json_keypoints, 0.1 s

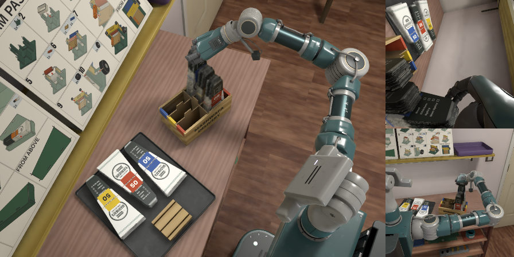R 582 -404 310, 64 -17 -75, 30 95 3, 42, tips 15 18 124, 24 76 126, 6 74 125, -10 43 56, -22 42 51. Base. Camera 175 280 1317, 25 -38 -89, -87 -49 -4
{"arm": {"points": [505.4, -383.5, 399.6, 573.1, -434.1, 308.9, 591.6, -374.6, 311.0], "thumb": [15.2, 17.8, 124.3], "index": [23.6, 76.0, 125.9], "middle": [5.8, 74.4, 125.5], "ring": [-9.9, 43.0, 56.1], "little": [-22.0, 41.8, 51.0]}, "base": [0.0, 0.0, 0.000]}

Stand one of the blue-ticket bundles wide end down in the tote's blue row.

{"arm": {"points": [504.6, -384.6, 367.9, 575.3, -427.1, 277.6, 588.3, -381.4, 278.8], "thumb": [15.2, 31.3, 122.1], "index": [23.2, 70.7, 124.8], "middle": [5.6, 67.1, 123.6], "ring": [-10.1, 42.5, 55.8], "little": [-21.7, 41.8, 51.0]}, "base": [0.0, 0.0, -0.001]}
